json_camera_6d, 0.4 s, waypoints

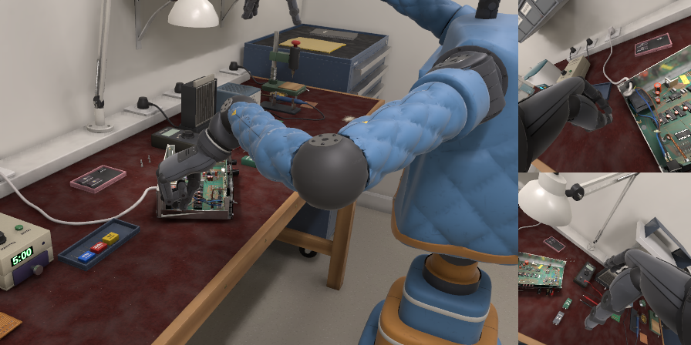R 28 -348 1152, -6 90 42, -90 -23 36, 96, tips 17 -13 122, 29 106 124, 6 107 125, -18 107 121. L -153 59 990, -9 86 51, 99 0 17, 0, tips 17 -39 124, 24 -54 125, 6 -44 65, -13 -42 58. Camera 546, 7 -90 -42
{"right": {"position": [0.028, -0.348, 1.152], "rotation": [-0.421, 0.361, -0.832, -0.905, -0.231, 0.358], "gripper": 0.096, "thumb": [0.017, -0.013, 0.122], "index": [0.029, 0.106, 0.124], "middle": [0.006, 0.107, 0.125], "ring": [-0.018, 0.107, 0.121]}, "left": {"position": [-0.153, 0.059, 0.990], "rotation": [-0.144, -0.516, 0.845, 0.986, 0.000, 0.168], "gripper": 0.000, "thumb": [0.017, -0.039, 0.124], "index": [0.024, -0.054, 0.125], "middle": [0.006, -0.044, 0.065], "ring": [-0.013, -0.042, 0.058]}}

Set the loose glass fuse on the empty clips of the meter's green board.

{"right": {"position": [0.028, -0.348, 1.152], "rotation": [-0.421, 0.360, -0.832, -0.905, -0.232, 0.358], "gripper": 0.096, "thumb": [0.017, -0.013, 0.122], "index": [0.029, 0.106, 0.124], "middle": [0.006, 0.107, 0.125], "ring": [-0.018, 0.107, 0.121]}, "left": {"position": [-0.141, 0.040, 1.021], "rotation": [-0.205, -0.628, 0.751, 0.972, -0.040, 0.232], "gripper": 0.001, "thumb": [0.018, -0.045, 0.122], "index": [0.024, -0.049, 0.123], "middle": [0.006, -0.044, 0.065], "ring": [-0.013, -0.041, 0.058]}}
